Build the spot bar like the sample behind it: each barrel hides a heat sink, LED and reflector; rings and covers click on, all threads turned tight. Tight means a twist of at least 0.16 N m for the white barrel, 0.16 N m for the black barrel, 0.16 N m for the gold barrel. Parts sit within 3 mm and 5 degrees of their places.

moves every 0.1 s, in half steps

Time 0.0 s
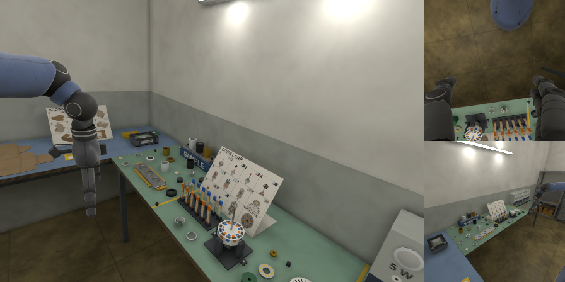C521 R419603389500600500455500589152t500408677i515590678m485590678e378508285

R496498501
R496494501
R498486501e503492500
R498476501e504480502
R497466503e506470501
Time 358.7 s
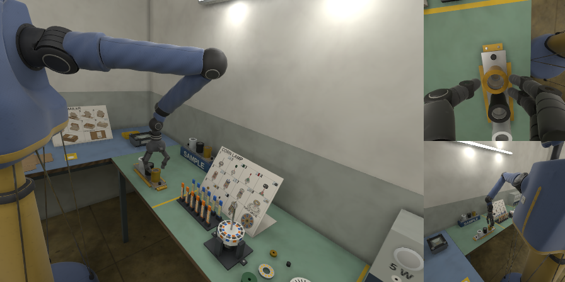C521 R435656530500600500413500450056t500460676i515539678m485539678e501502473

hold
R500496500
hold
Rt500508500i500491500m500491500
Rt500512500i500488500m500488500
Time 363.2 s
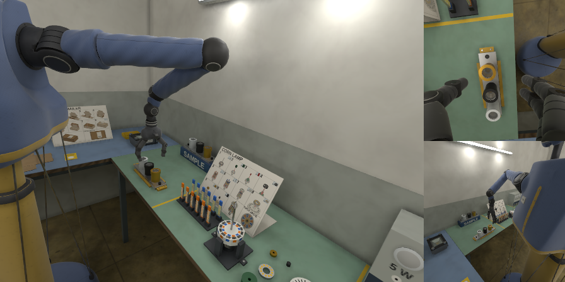C521 R429635525500600500414500450110t500433676i515566678m485566678e501494465

R486470489
R487476490
R489480493
R493488495
R496494495
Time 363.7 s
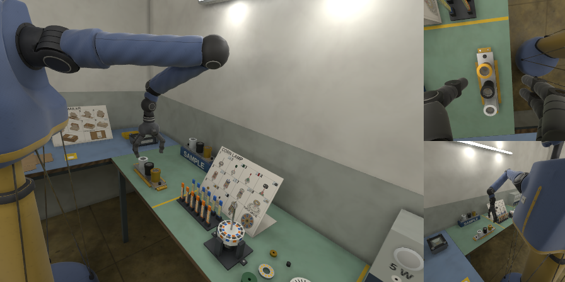C521 R427629523500600500414500450110t500433676i515566678m485566678e501492463

hold
hold
hold
hold
hold
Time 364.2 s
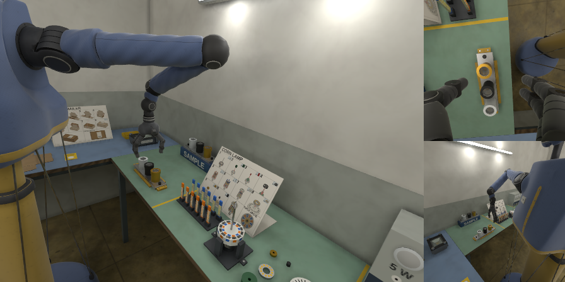C521 R427629523500600500414500450110t500433676i515566678m485566678e501492463

hold
hold
hold
hold
hold
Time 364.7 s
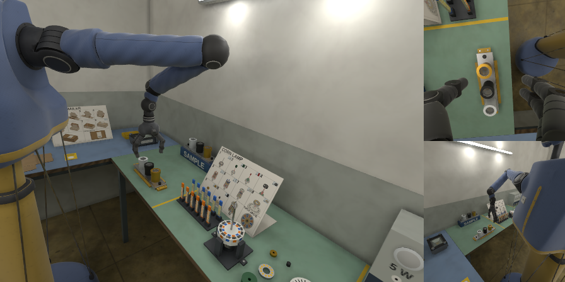C521 R427629523500600500414500450110t500433676i515566678m485566678e501492463

done
